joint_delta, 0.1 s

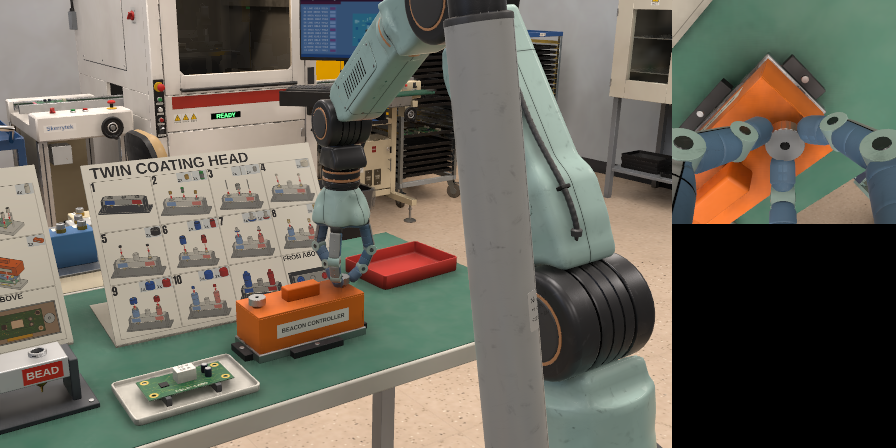R joints 18 16 103 4 52 159, 434 -141 955, 0 0 -100, -100 -2 0, 21, tips 0 -17 146, 16 10 146, -17 9 146. Torso joints 227. Base. Camera -362 715 1394, 66 -70 -29, -73 -69 0

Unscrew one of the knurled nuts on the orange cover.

R500500500499500229484t500510496i486492493m516493492 B500500500
